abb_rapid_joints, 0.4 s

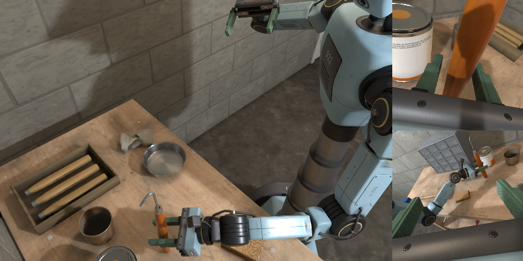R joints 49 45 -18 141 -86 67 24, 323 -76 451, 26 91 -33, 89 -36 -28, 110. L joints 3 10 15 98 -141 34 -30, 552 363 101, 96 -6 -28, -6 -100 0, 44. Torso joints 415. Camera 423 739 873, 4 -70 -71, -100 -5 0
T_ROB_R: MoveAbsJ [49.0,44.9,-17.9,140.7,-86.4,66.5,23.9], vmax, fine, tool0;
T_ROB_R: g_MoveTo 110.0;
T_ROB_L: MoveAbsJ [3.1,9.8,14.9,98.1,-141.5,34.1,-29.9], vmax, fine, tool0;
T_ROB_L: g_MoveTo 44.0;
Set_torso [414.9];

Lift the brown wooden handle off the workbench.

T_ROB_L: MoveAbsJ [3.1,9.1,15.2,98.3,-142.5,34.2,-29.6], vmax, fine, tool0;
T_ROB_L: g_MoveTo 0.0;
